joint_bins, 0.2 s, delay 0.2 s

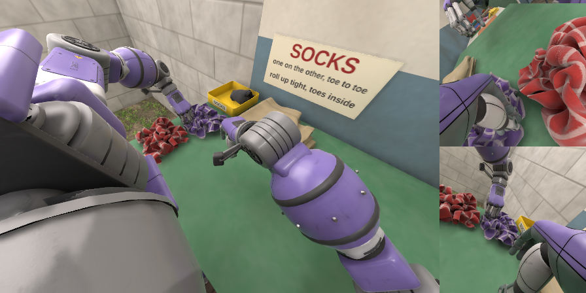R joints 82 -9 -74 105 33 -74 29, 327 286 943, 7 20 -98, 34 92 21, 51, tips 14 14 124, 21 80 125, 3 80 126, -13 80 122. L joints 128 91 -131 59 144 -79 -131, 306 582 836, 12 2 -99, -19 98 0, 0, tips 14 -43 125, 22 -51 126, 3 -49 127, -12 -47 122. Torso joints 407. Base. Head 55 50. Camera 139 63 1282, 37 53 -76, 82 -57 0

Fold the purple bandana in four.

128 128 128 127 128 128 128 137 128 128 128 128 128 128 128 128 128 128 128 128 133 134 143 135 116 120 145 0 129 120 123 127 133 125 128 130 126 128 128 128 128 128 128 128 128 128
